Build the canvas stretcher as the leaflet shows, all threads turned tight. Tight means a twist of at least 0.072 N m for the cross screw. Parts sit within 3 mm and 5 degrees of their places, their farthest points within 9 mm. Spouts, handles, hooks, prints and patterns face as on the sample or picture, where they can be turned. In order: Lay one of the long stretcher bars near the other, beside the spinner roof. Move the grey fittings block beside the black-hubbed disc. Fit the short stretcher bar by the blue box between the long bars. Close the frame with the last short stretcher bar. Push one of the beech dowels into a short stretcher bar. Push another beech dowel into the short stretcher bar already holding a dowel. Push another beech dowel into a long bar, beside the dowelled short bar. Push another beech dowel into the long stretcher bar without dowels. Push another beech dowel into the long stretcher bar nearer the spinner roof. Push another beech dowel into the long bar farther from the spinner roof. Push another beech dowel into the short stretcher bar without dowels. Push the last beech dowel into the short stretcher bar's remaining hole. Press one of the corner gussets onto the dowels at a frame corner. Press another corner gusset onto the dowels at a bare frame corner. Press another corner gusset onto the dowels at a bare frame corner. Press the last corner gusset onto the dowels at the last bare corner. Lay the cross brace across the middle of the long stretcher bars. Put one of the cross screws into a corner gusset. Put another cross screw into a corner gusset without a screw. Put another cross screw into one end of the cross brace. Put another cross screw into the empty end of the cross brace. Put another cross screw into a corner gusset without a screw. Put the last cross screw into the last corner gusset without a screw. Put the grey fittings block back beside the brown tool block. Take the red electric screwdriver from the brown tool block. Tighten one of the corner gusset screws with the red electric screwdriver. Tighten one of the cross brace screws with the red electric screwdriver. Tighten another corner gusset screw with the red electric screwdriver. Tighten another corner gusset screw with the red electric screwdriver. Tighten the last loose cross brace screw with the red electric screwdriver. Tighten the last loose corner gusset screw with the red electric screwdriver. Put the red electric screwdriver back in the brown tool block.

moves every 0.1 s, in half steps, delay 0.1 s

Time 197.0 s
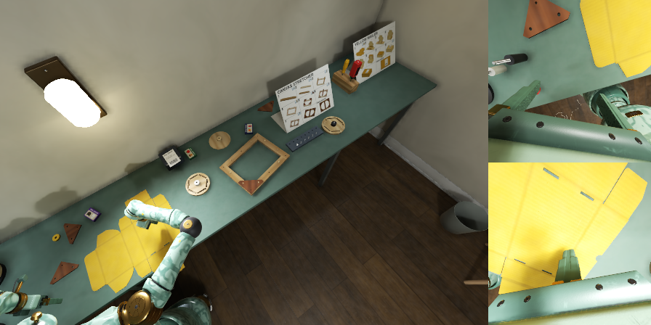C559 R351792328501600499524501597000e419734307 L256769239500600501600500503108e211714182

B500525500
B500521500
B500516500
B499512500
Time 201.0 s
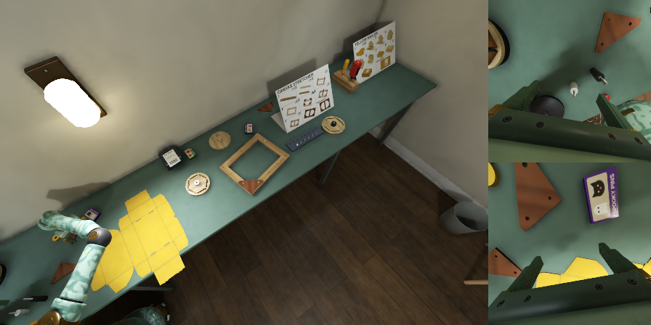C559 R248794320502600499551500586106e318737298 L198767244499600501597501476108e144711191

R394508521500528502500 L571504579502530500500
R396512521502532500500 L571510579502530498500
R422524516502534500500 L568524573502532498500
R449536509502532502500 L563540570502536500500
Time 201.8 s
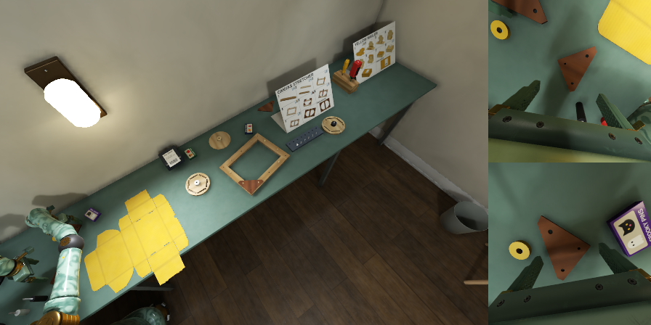C559 R222802326502600499577499564106e284741292 L223782272500600500574500433108e171717220

L517588517502528500500
L512574512502520500500
L505550507502512500500
L502530502
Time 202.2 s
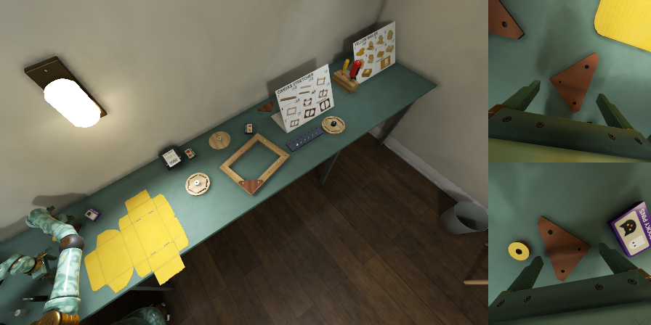C559 R221803326502600500577499564106e285742292 L227799276500600501561501421108e177727224

L500512500
hold
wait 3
L500512500
L498522500
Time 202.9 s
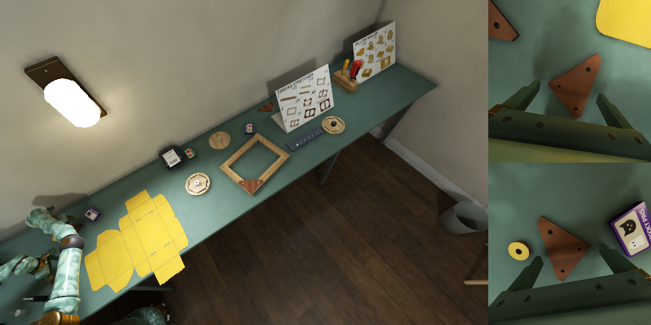C559 R221803326502600500577499564106e285742292 L227802276500600501560501420108e178730225

L500524498
L500516500
L500508500
hold
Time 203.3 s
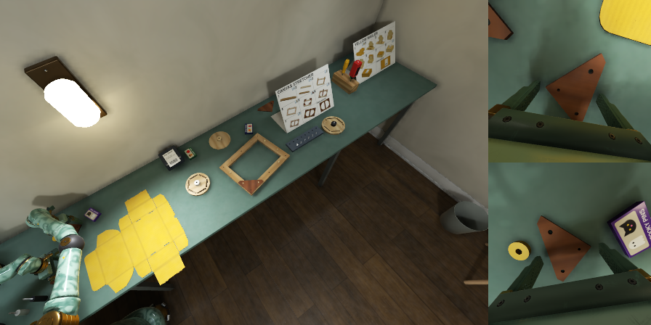C559 R221803326502600500577499564106e285742292 L227807276500600501560501420108e178733225

hold
hold
L502498498500500500460
L502498500500500500460
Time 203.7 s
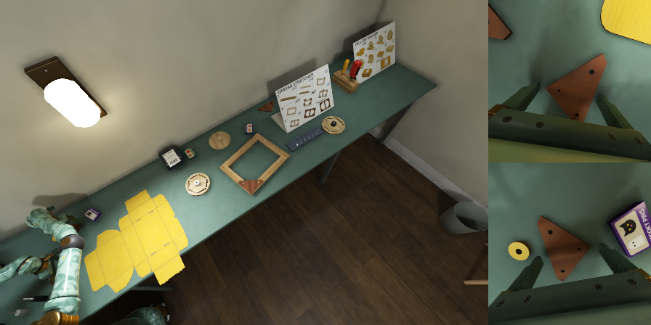C559 R221803326502600500577499564106e285742292 L226807276500600501560501420106e178733225

L500498500500500500460
L500498500500500500490
L500498498500500500490
L500498498500500500490
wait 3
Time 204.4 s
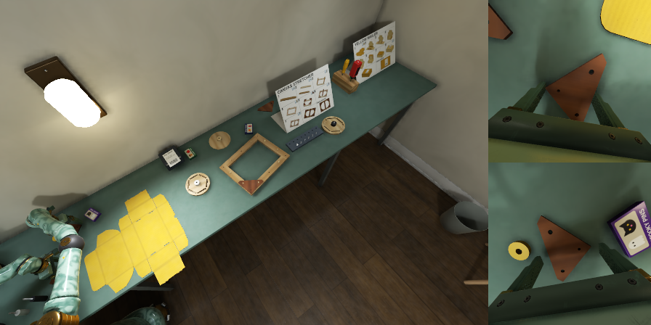C559 R221803326502600500577499564106e285742292 L226807276500600501560501420087e178733225

hold
R502512498500502500500
R502522498
R500522498 L502500500
R500514500
R500508498
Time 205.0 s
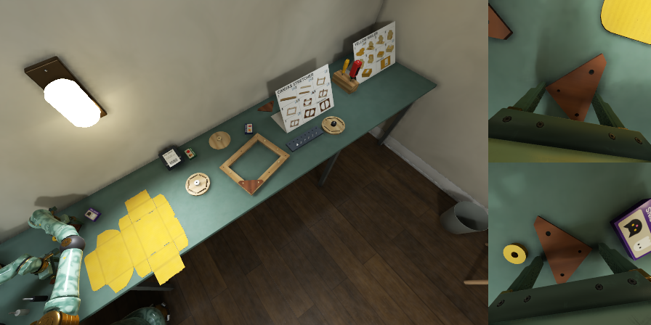C559 R222806326502600500577499563106e284744292 L226807276500600501560501420087e178733225

hold
hold
hold
R502498500502500500460
R502498500502500500460
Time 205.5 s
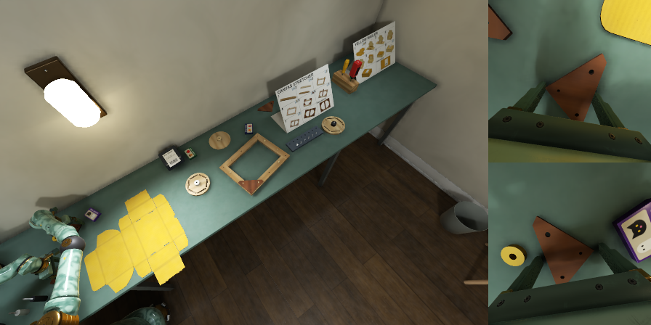C559 R221807326502600500577499563106e284744291 L227807276500600501560501420087e178733225

R500498500500500500460
R500498498500500500490
R500498498500500502490
R502498500500500500490
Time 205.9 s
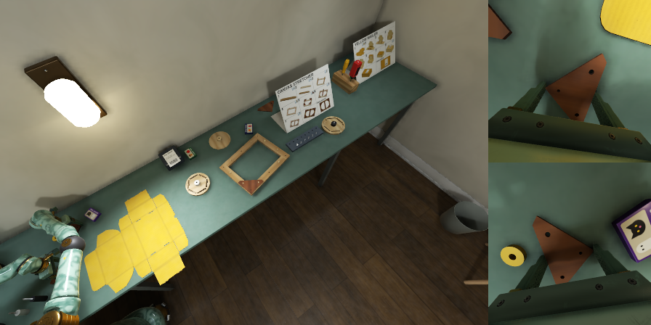C559 R221807326502600500577499563087e284744292 L227807276500600501560501420087e178733225

R502498500500500500500
R500498498
hold
hold
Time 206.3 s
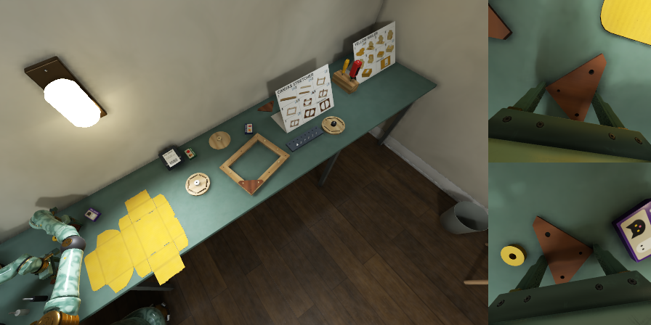C559 R222807326502600500577499563087e285744292 L227807276500600501560501420087e178733225

hold
R500480500 L500476498
R500458500 L500454498
R502432500 L500436500
R502418498 L502434498
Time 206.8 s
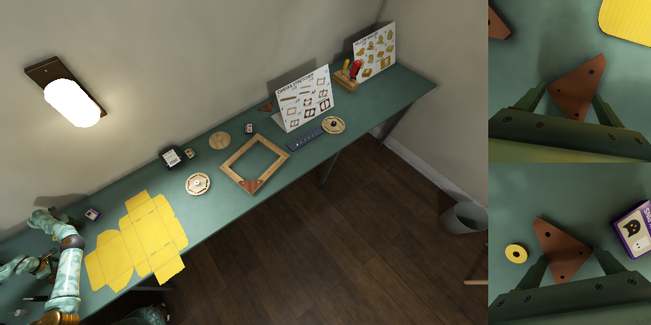C559 R221804326501600500577499563087e285742292 L226802276500600501560501420087e178730225

R500418498 L502446500
R500432498 L500466498
R500454500 L500484498
R502472500
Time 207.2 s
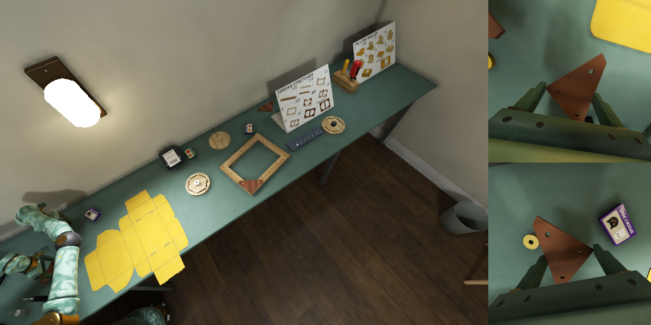C559 R221788326501600500577499563087e286733294 L227792276500600501560501420087e177723224

R502486500
hold
R500498498
hold
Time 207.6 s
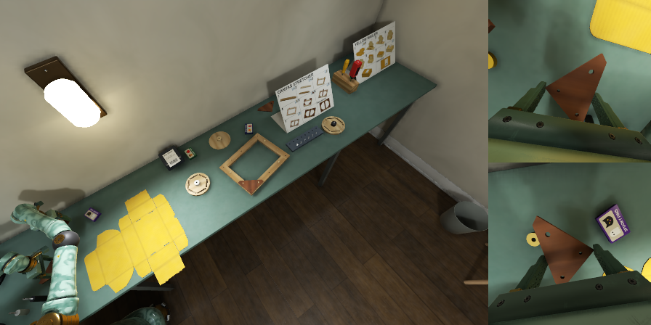C559 R222784326502600500577499563087e286731294 L226791276500600501560501420087e177723224

hold
hold
B499498500
B497493500
B493486500
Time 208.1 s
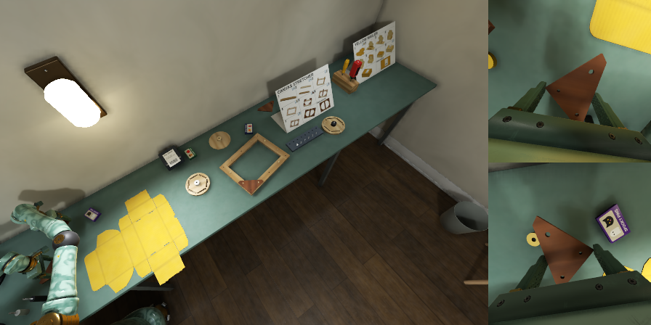C559 R222784326502600500577498563087e286731294 L227791276500600501560501420087e177723224

B489478500
L504498499 B486471500
B483464500
B481459500
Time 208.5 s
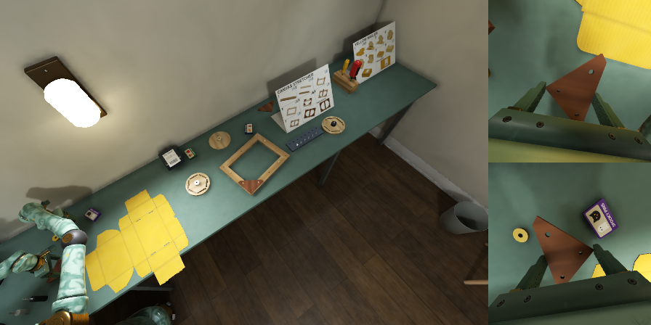C559 R233784327502600500577498563087e295731295 L238791277500600501560501420087e186723225

B479455500
B477453500
B476451500
B476451500
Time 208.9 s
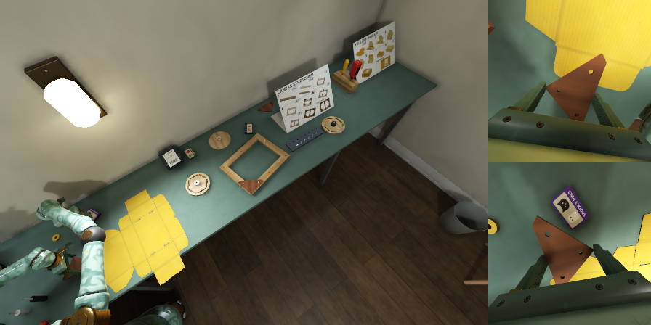C559 R254784330502600500577499563087e315731298 L259791280500600501560501420087e206723228

B477452500
B478454500
B481458500
B483463500
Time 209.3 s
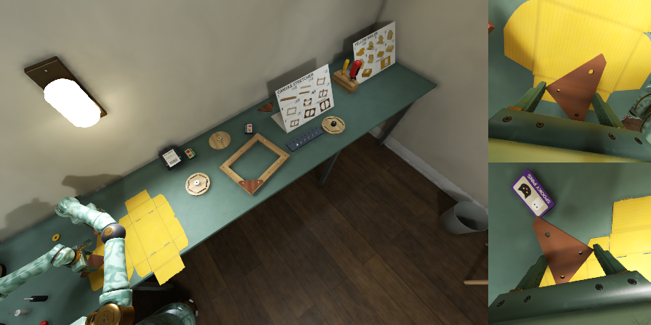C559 R278784333501600500577499563087e342731302 L283791284500600501560501420087e233723232

B485469500
B488475500
B492483500
B495491500
